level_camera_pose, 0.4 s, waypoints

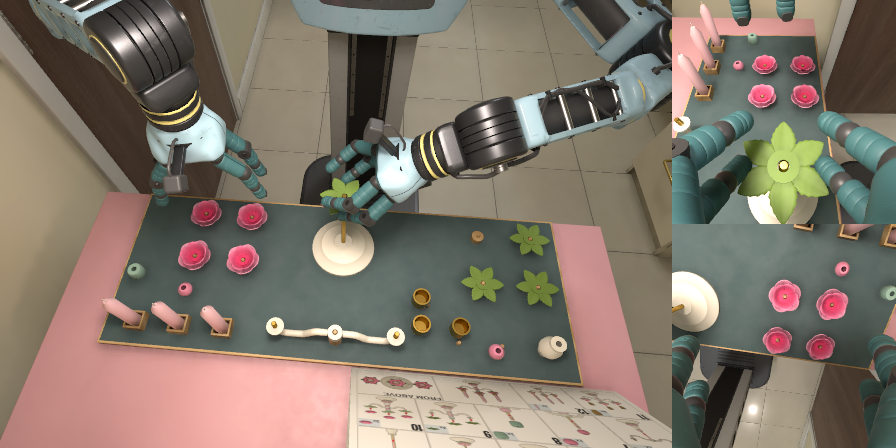R -173 452 315, 0 100 1, -100 0 -9, 112, tips 19 -66 131, 19 66 131, -19 66 131, -19 -66 131. L 2 491 328, -78 62 7, 9 0 100, 43, tips 19 30 131, 19 -29 131, -19 -32 131, -19 31 131. Base. Camera 696, -1 87 48, 100 1 0
R457613329500600501400500491112t500500500i500500500m500500500r500500500 L500623332422562507509500600043t500500500i500500500m500500500r500500500 B500500500

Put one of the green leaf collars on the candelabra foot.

R457615328501600496401500488094t500512500i500488500m500488500r500512500 L500628332421562507508499600043m500503500r500498500
